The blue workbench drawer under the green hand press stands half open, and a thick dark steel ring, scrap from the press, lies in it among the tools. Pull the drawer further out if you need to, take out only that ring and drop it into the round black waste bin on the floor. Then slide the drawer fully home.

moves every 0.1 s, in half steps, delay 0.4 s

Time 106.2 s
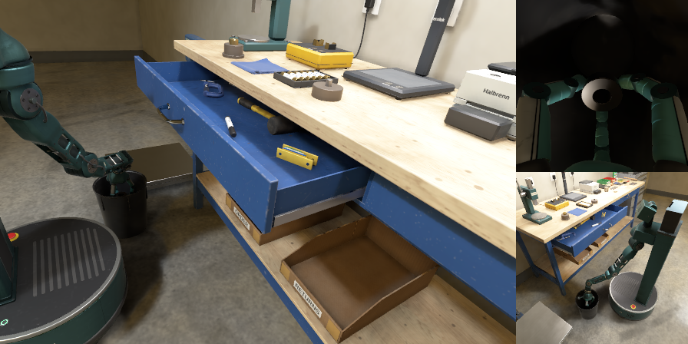C531 R354736561499600500581500442051t500466652i529517652m471517652e359649492

Rt500493500i506504500m493504500
Rt500494500
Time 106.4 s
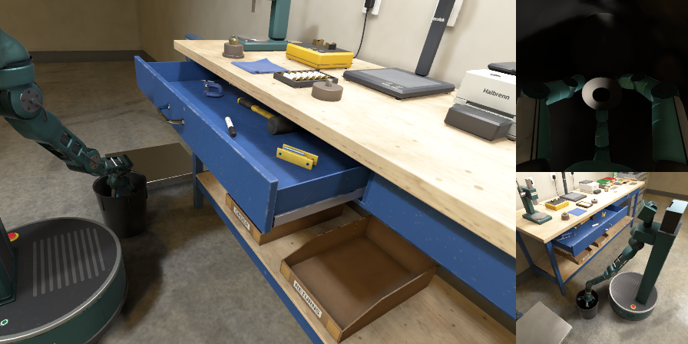C531 R355739562500600500582500442052t500466652i530517652m470517652e360646496

hold
Rt500502500i498499500m502499500
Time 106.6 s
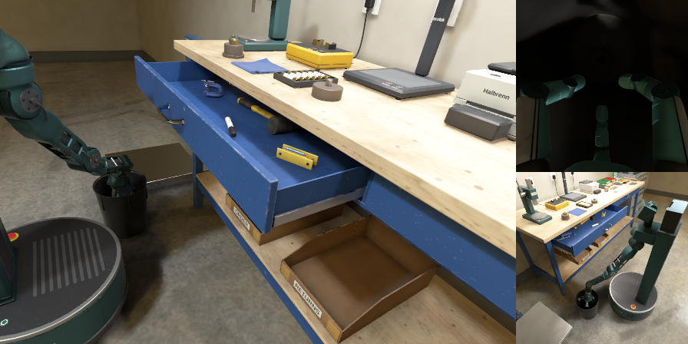C531 R355739562500600500582500442055t500464652i531518652m470518652e360646496

R500482500t500504500i496498500m504498500
R500460500
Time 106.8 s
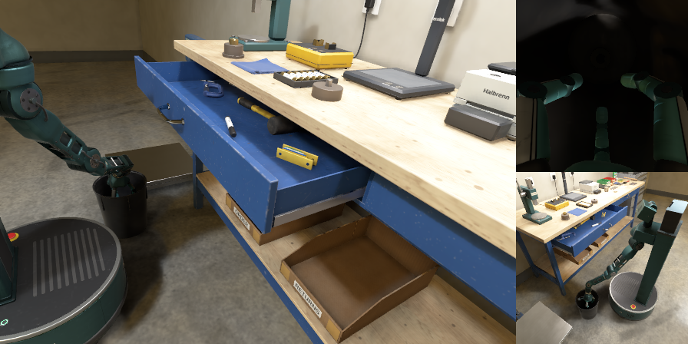C531 R355739561500600500582500442064t500459652i535520652m465520652e360646496

R500430500t500504500i496497500m504498500
R500406500t500504500i496498500m504498500
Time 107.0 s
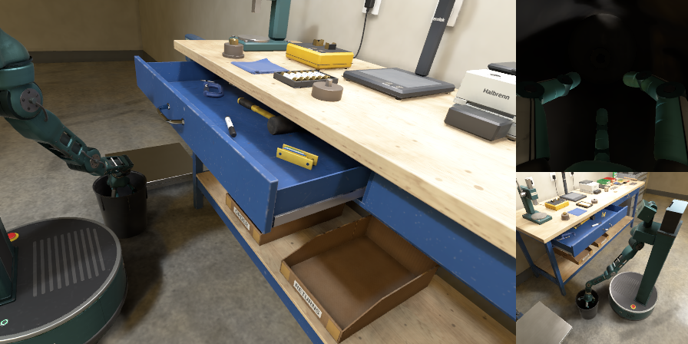C531 R355739561500600500582500442067t500458652i536521652m464521652e360646496

R503392499t500504500i496498500m504498500
R506390496502500501500t500504500i496498500m504498500
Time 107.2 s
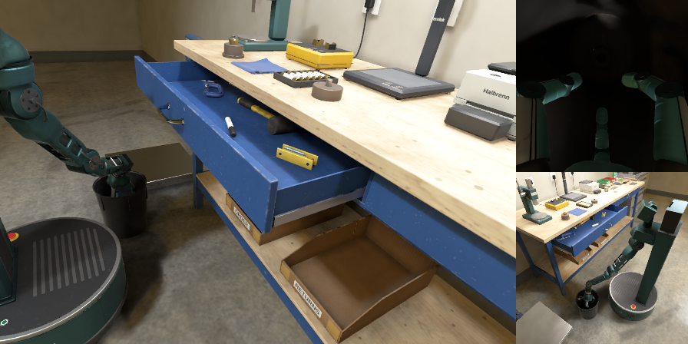C531 R355737561500600500582500442061t500461652i534519652m466519652e360647495

R521396479507502499500t500504500i496498500m504498500
R540408461512504497500t500504500i496498500m504498500
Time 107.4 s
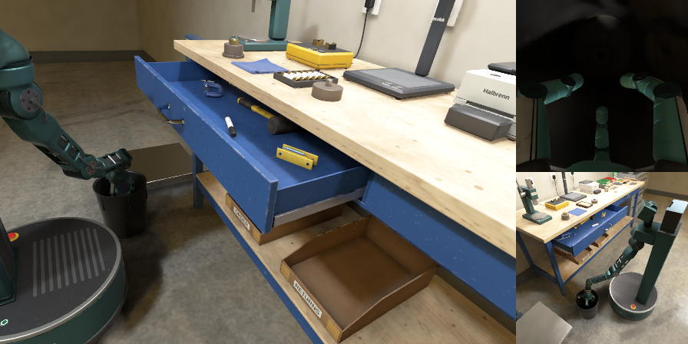C531 R355726561500600500582500442055t500464652i531518652m469518652e359651488

R555424442518506495500t500504500i496498500m504498500
R564436432522506495500t500504500i496498500m504498500
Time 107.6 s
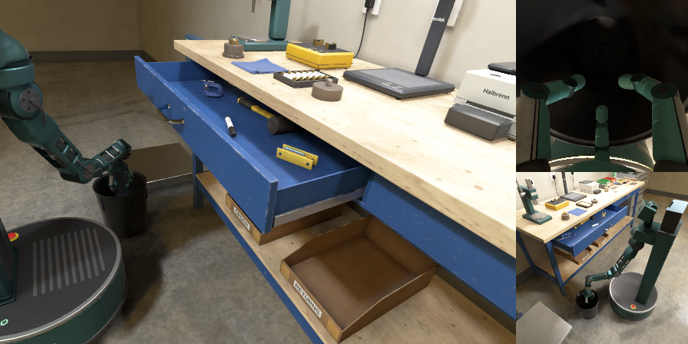C531 R355714561500600501582501442050t500466652i529517652m471517652e359653485

R568442428525508494500t500504500i496498500m504498500
R570444429526508492500t500504500i496498500m504498500
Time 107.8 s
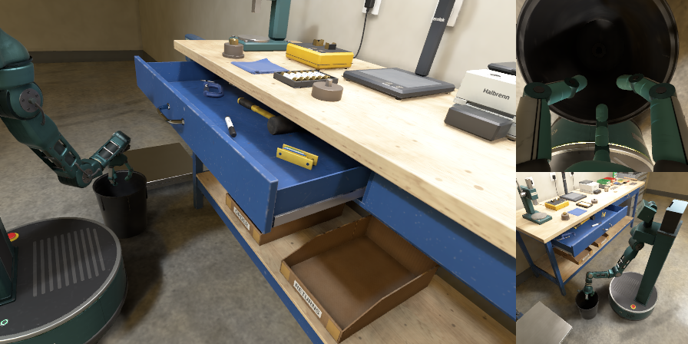C531 R358706559501600505581502441046t500468652i527516652m473516652e359654483

R571444427524508491500t500504500i496498500m504498500
R570444429524510491500t500504500i496498500m504498500
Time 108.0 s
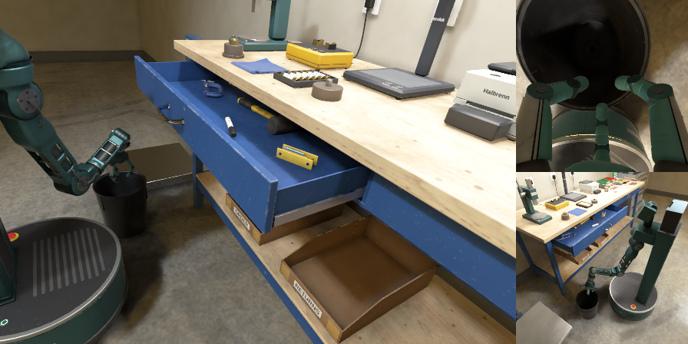C531 R366697550503599514579506439040t500471652i524514652m475514652e359658471

R570444429524510491500t500504500i496498500m504498500
R570444429524510491500t500504500i496498500m504498500
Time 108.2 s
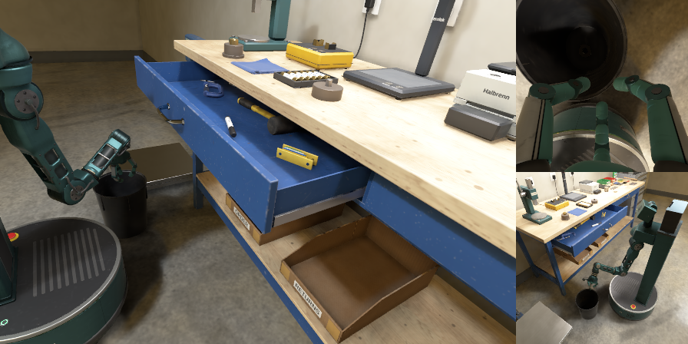C531 R373690543506597524578510438035t500474652i522513652m478513652e358660462

R568442428524510491500t500504500i496497500m504498500
R567442429523510488500t500504500i496497500m504498500
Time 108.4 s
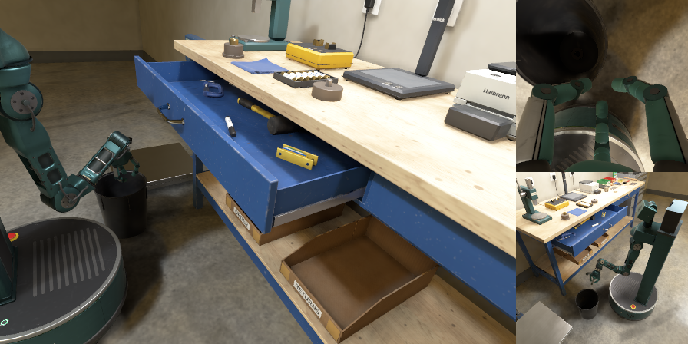C531 R379686537509595530576513437032t500476652i521512652m479512652e358661458

R565442429524512487500t500504500i496497500m504498500
R564440428525514487500t500504500i495497500m504498500
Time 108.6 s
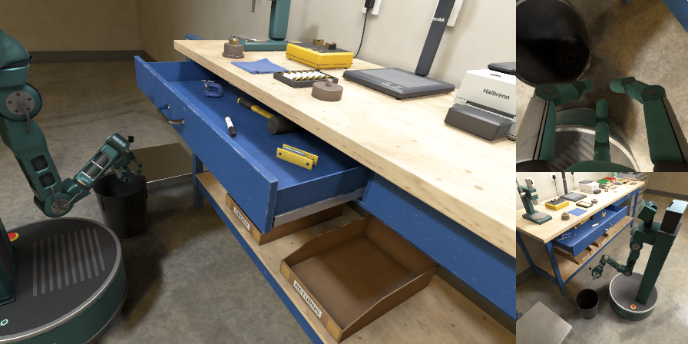C531 R386680530513592538574517435027t500478652i518511652m481511652e356661453

R564438428525514487500t500504500i495497500m504498500
R564438426525514487500t500504500i495497500m504498500
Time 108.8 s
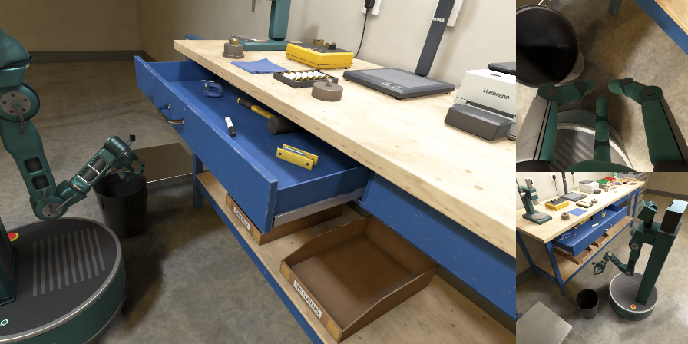C531 R393673522517587546573520434022t500480652i516509653m484510652e353661449

R563438425526516486500t500504501i495497500m504497500
R559438424525516483500t500504501i495497500m504497500
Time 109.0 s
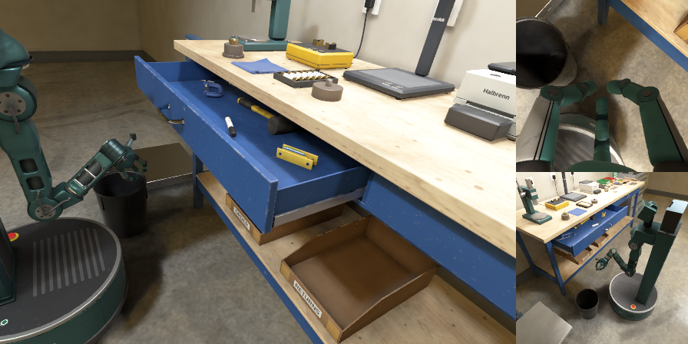C531 R400667515523582552571523433017t500483652i514508653m486508652e352661448

R557438423525516483500t500505500i495497500m505497500
R555438422525516483500t500506500m505497500
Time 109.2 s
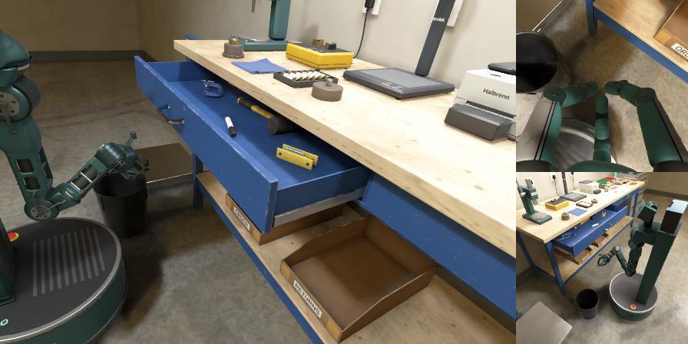C531 R408658506531574560568527432010t500486652i510506653m488507653e352661448

R556438420524516482500t500506499
R554436419524518482500t500508496i489494493m509495494
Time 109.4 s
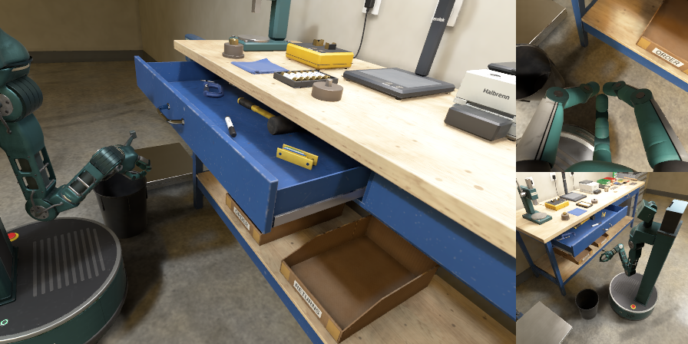C531 R413653500536568564566530431006t500488653i508505653m490506653e352661448

R552436420523518484500t500505497i492496496m507496496
R549434421523516484500
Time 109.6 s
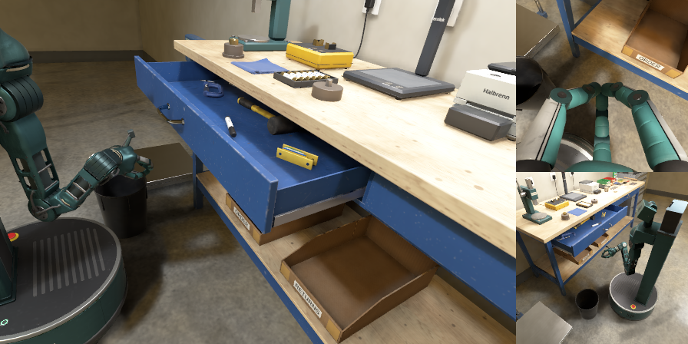C531 R420645490545557568563533430001t500491653i506504654m492505653e357661447

R549432421521516483500t500505498
R549432421521516483500i493496496
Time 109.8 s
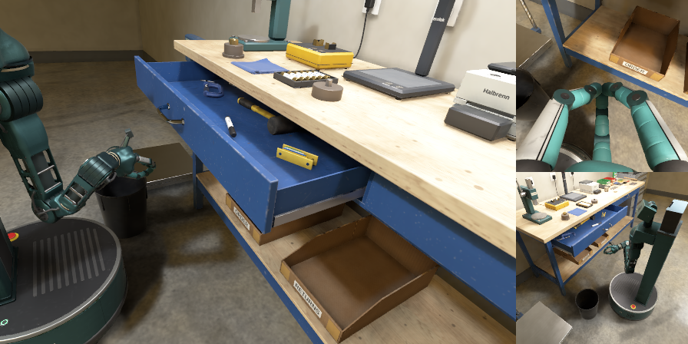C531 R424640483551551569562534429000t500492654i507504654m493504654e359661446

R548432423523516484500
R547432425523516484500t500505498
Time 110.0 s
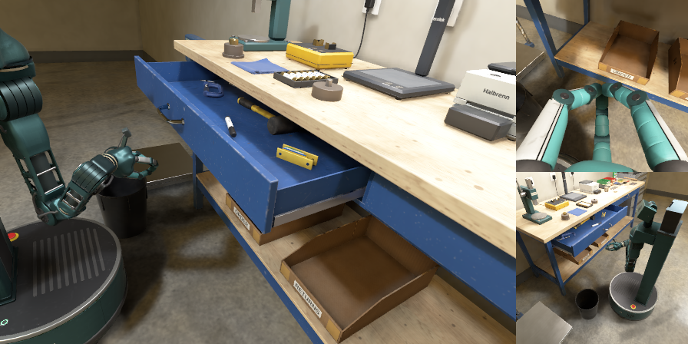C531 R431631473559540570559537429000t500492653i506504654m493504653e365660442

R547430427521516483500i494496496
R548428429520516485500t500504497
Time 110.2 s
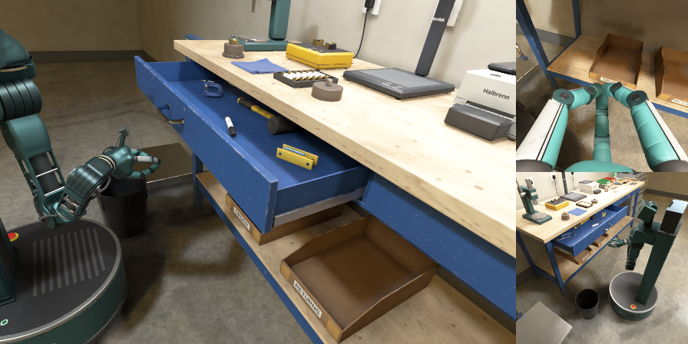C531 R436623464565531569558539428000t500492653i506504654m493504653e369659437

R549426432520516485500
R551426435520516485500
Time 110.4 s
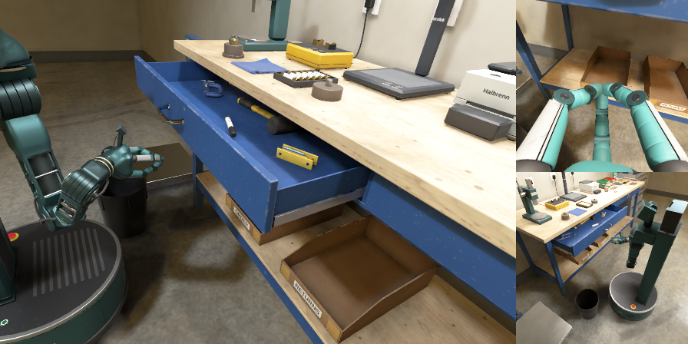C531 R442616456571521568556542429000t500492653i506504654m493504653e373657433

R553424441520516485500t500504498m506497497
R557426451520514485500
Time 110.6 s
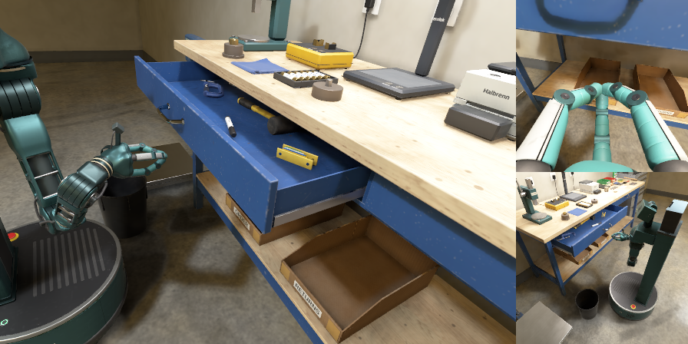C531 R445610450574514566555543429000t500492653i506504654m493504653e375656430

R560448483514510489500
R563476516507506494500
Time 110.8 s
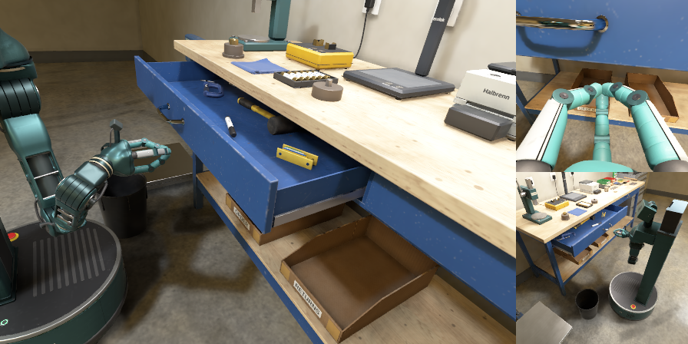C531 R452600442579504561553546429000t500492652i506504653m493504653e381653424

R556494532503504499500i494497497
R548500530m505497497
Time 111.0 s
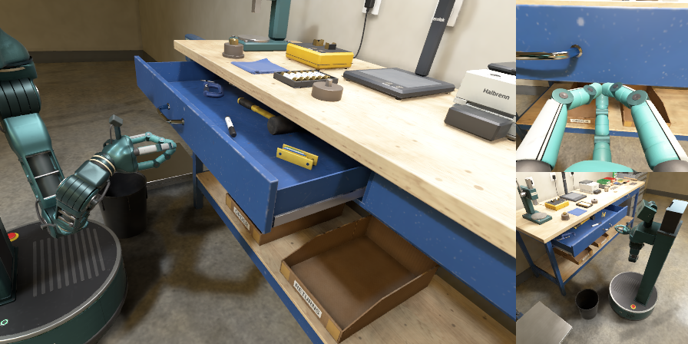C531 R457593437581497558552548430000t500492653i506504653m493504653e383651422

R556502536i495497497
R574502549
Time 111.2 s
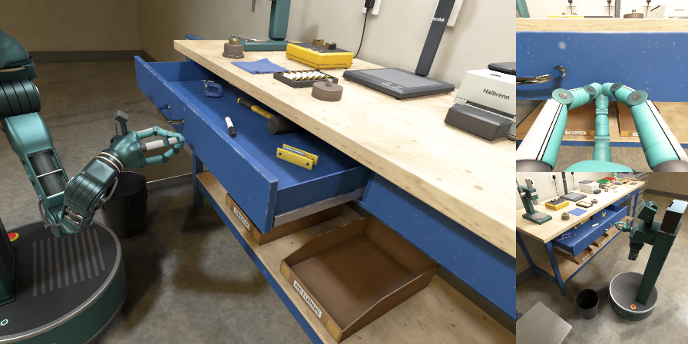C531 R465588437583492555552550430000t500492653i506504653m493504653e389648421

R586502557
R591502561t500504498
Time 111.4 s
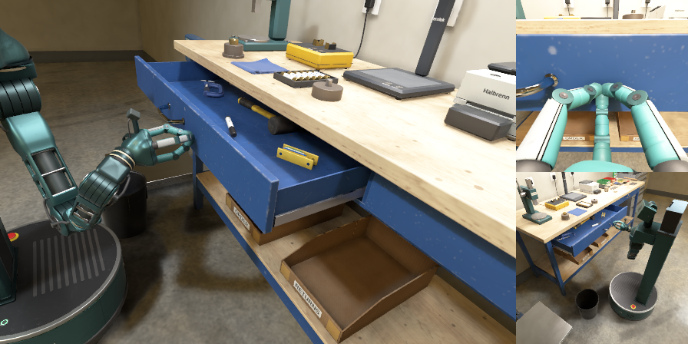C531 R469588440583491555551550430000t500492653i506503653m493504653e391648422

R591502561i495497497m504498497
R591502561
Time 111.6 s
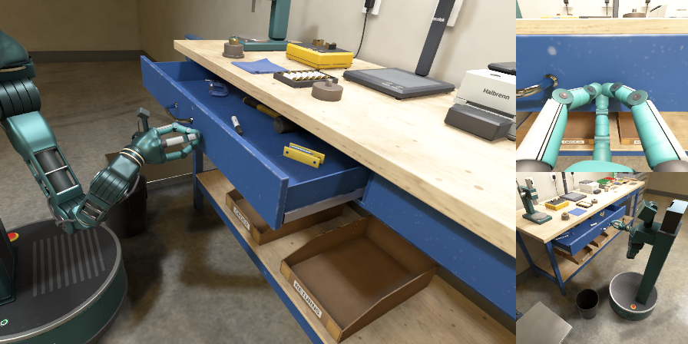C531 R474588443583491554551550430000t500492653i506503653m493504653e392647423

R589502560i496497497
R589502560
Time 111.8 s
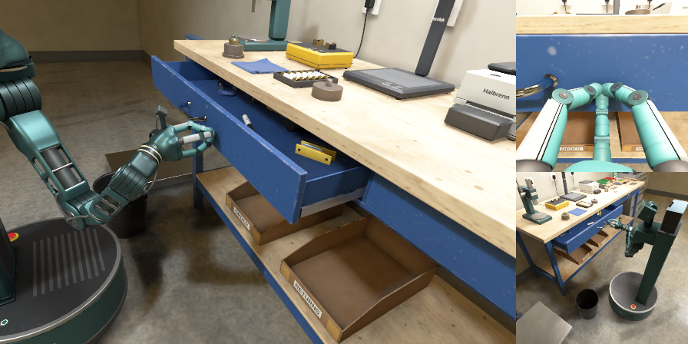C531 R486588450583491554551550430000t500492653i506504653m493504653e400644427

R584502558t500503498
R576502554t500507496i491495495m509495495
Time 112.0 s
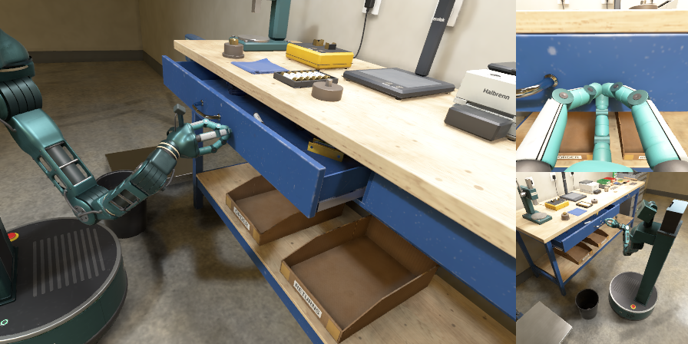C531 R495588456583491554551550430000t500492652i506504653m493504652e405641430

R560502543t500518489i477487483m522487484
R545502531t500527482i467481470m533481471
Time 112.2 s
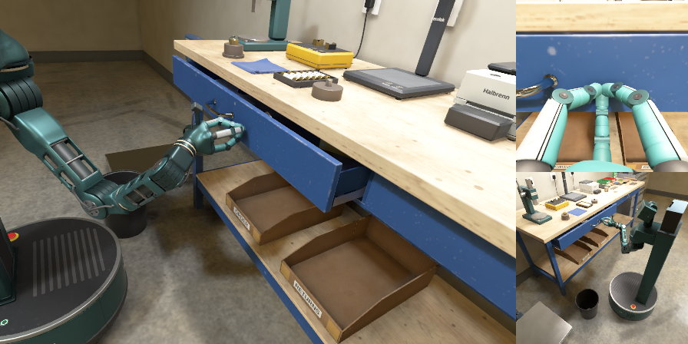C531 R504588462583491554551550430000t500492652i506504652m493504652e411637433

R534502522t500528480i465480467m534480468
R528500520m533481469
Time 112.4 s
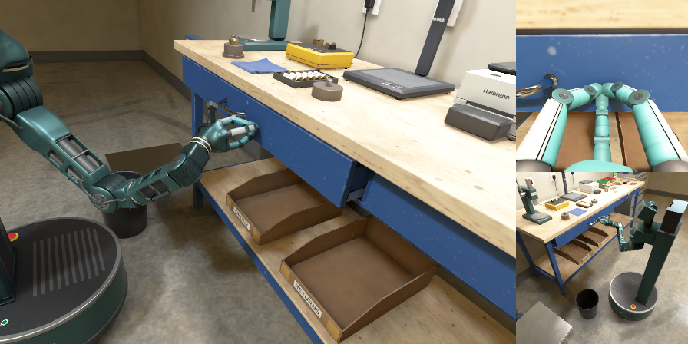C531 R510588466583491554551550430000t500492652i506504652m493504652e413634434

R517500512m533481469
R508500506i466480469
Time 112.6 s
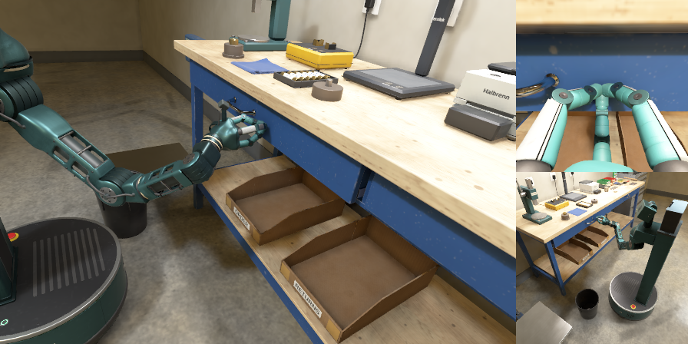C531 R516588470583491555551550430000t500493651i506503652m494503651e417630436

hold
Rt500528481m534480469
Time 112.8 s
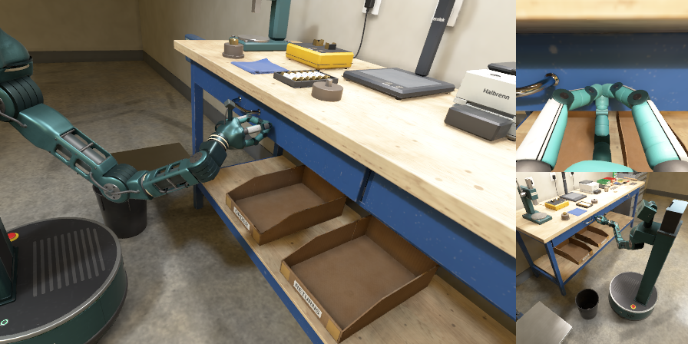C531 R520588473583491555551550430000t500494651i505503651m495503651e420627438

R505500504
R486500492
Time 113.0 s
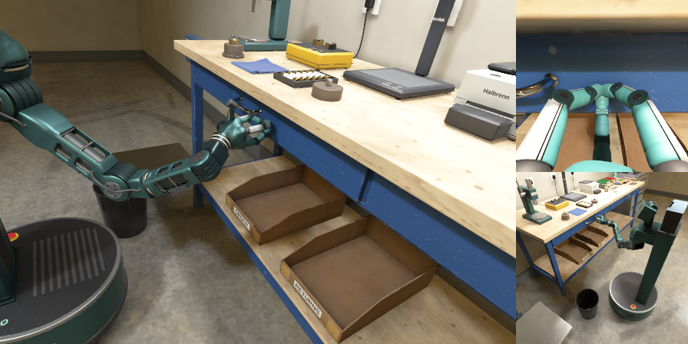C531 R520588473583491554551550430000t500494651i505503651m495503651e420627438

R461500475t500527481m533481470
R432500456t500509495i481489487m518490488
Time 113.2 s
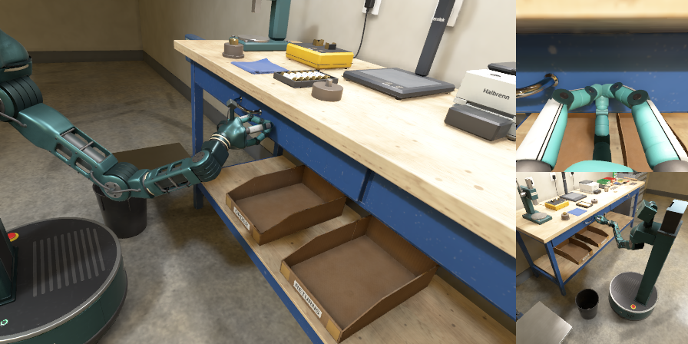C531 R520588473583491554551550430000t500494651i505503651m495503651e420627438

R417498445t500467508i523513507m475514507
R418500448t500429503i561535503m439535503
